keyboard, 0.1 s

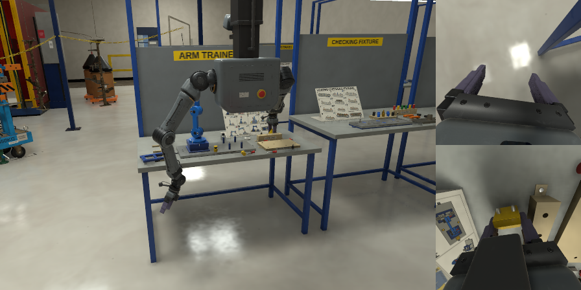R 434 657 2331, 1 100 1, 43 1 -90, 49. L -340 937 1616, -42 88 -19, 16 28 95, 94. Base. Camera 1456, 0 31 95, 100 2 0

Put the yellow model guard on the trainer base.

R> d6 r11 w9 i3 e1 x10
